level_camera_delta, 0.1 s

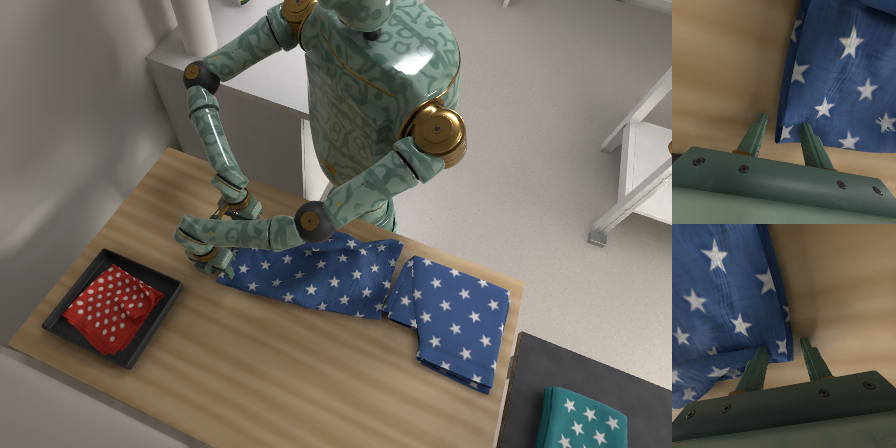R -202 1073 604, 10 99 -8, -92 12 37, 45. L -259 1072 464, 13 99 -3, 92 -13 -36, 45. Base. Camera 1090, 4 86 50, 100 -5 0

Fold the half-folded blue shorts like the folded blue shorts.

R499502500500500500500 L500504499500500500499 B500500500
